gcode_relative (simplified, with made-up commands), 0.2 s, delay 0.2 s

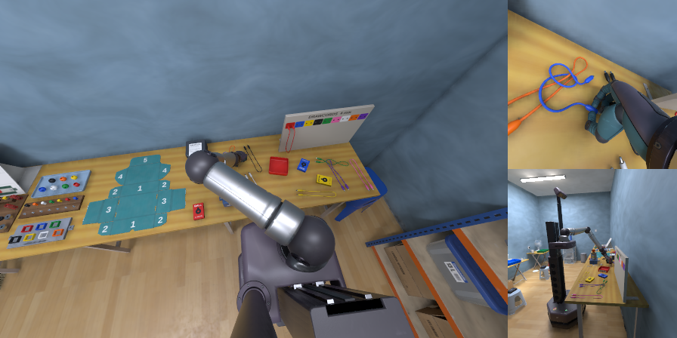R 605 184 -6, 0 0 -100, 93 -37 0, 0, tips 17 36 105, 19 57 106, 7 43 67, -10 40 60, -21 40 55. Base. Camera 10 149 901, 51 -5 -86, -10 -99 0

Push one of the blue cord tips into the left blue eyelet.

G91 G1 X0.2 Y0.1 Z13.0 A0.0 B-0.2 C-0.5 S0.1
M100 (index) 0.0 -1.0 -0.8
